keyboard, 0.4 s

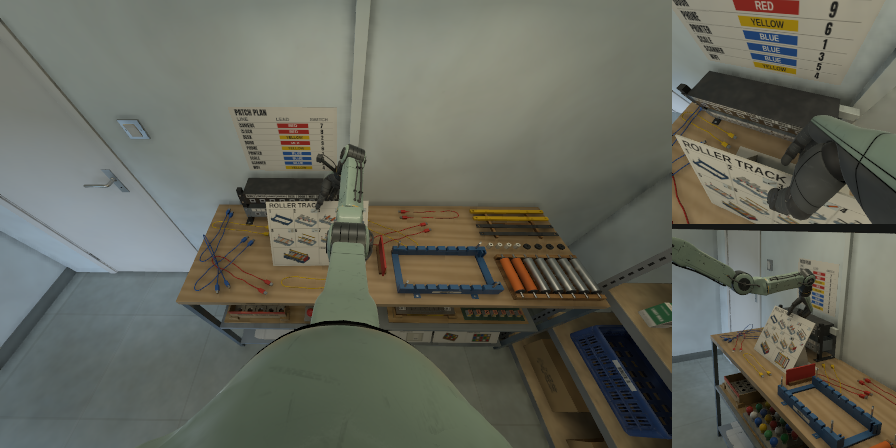R -70 692 672, -47 76 -44, -1 50 87, 24, tips 19 26 148, 20 86 150, 8 53 90, -14 49 80. Base. Head 2 51. Camera 948, 0 78 63, 100 0 0

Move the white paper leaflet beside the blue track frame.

> a5 f8 s5 x1 thumb 0 1 0
